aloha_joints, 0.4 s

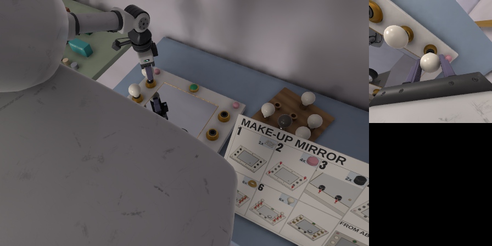R joints -82 110 112 102 74 65 -151, 654 300 101, 1 1 -100, 66 75 1, 44. Torso joints 674. Base. Camera 164 -209 787, 44 33 -83, 53 -85 -6
[-1.426, 1.922, 1.960, 1.773, 1.289, 1.135, -2.639, 0.40, 0.674, 0.000, 0.000, 0.000]

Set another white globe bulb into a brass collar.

[-1.420, 1.911, 1.974, 1.771, 1.301, 1.124, -2.643, 0.36, 0.674, 0.000, 0.000, 0.000]
